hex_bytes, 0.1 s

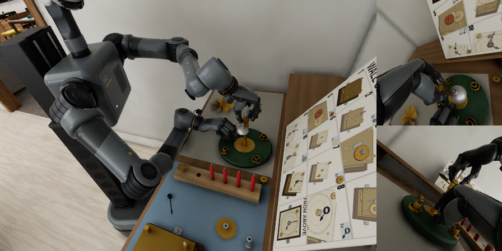R 96 587 566, 63 70 -33, 62 -71 -33, 11, tips 17 33 124, 25 61 124, 6 61 124, -13 40 67. L 139 467 536, 0 100 -2, -96 -1 -29, 23, tips 17 -27 124, 25 -67 125, 6 -67 124, -13 -40 64. Base. Camera 629, -9 66 75, 99 14 0

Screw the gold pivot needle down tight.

800800800800800800BD0800800800800800800800800800800800800800800800800800800C29800800800800800800800800800800800800800800800
